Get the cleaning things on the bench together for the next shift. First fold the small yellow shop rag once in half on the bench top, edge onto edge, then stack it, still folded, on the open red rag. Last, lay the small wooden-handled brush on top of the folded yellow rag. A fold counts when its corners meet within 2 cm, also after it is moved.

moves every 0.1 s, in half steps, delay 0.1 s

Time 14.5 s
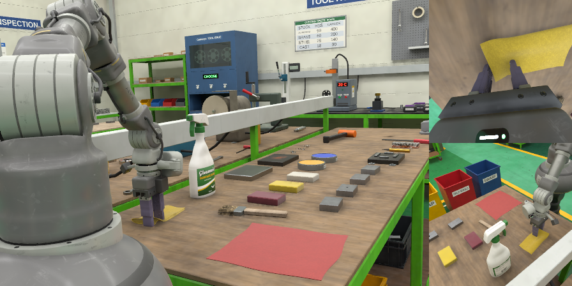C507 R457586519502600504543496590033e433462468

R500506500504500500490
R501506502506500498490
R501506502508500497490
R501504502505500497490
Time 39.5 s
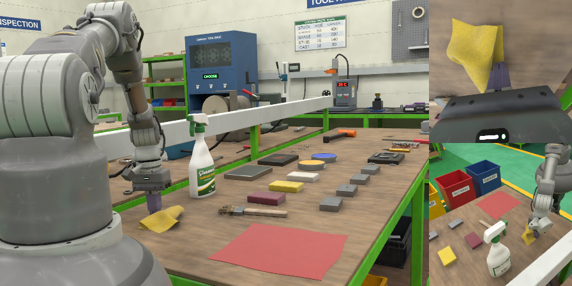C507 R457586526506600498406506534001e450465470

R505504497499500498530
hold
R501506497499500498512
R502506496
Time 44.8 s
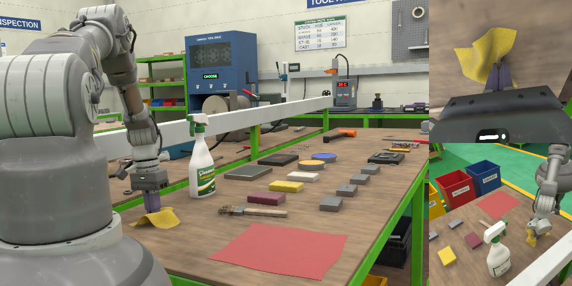C507 R456586527508600495415509551005e446467471

R501506497
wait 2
R504482495501500502500
R507460493502500503500
R511432491504500507495
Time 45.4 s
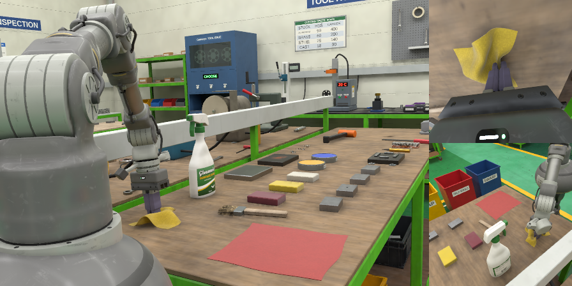C507 R457585526507600495415509551003e446464470

R514414489504500507500
R518408487505500508500
R521406484504500507500
R528410480504500507500
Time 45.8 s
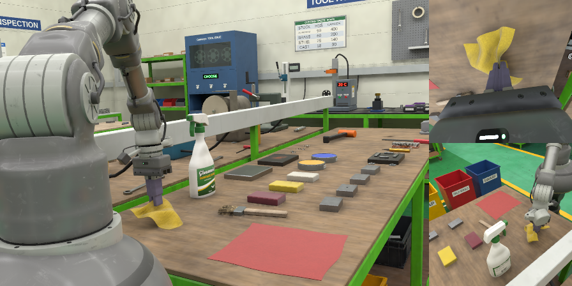C507 R459572525504600498414504552003e450453464

R536414475
R547422466500500504500
R555430460
R562436456
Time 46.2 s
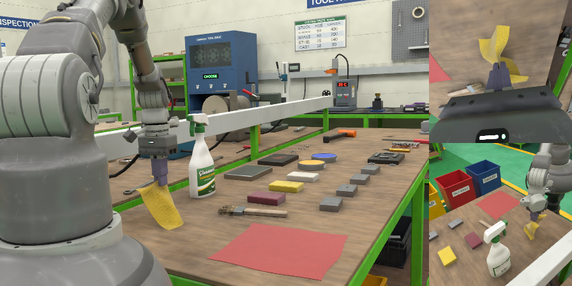C507 R465558520501600500414501552003e455442457

R562442456
R554450461
R542462469
R526476481
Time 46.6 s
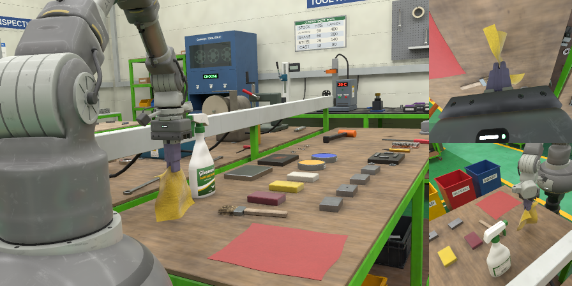C507 R474549514500600500414500552003e460435450

hold
hold
hold
hold
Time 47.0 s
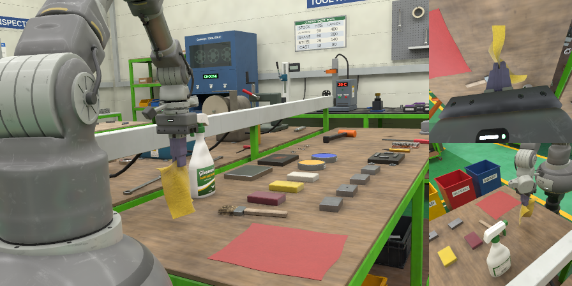C507 R477547512500600499414501552003e460434449

hold
hold
hold
hold
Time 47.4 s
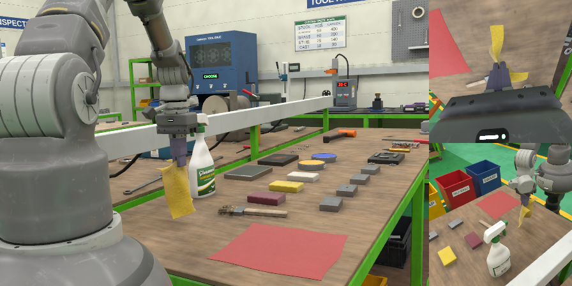C507 R477547512501600499414501552003e460434449

hold
hold
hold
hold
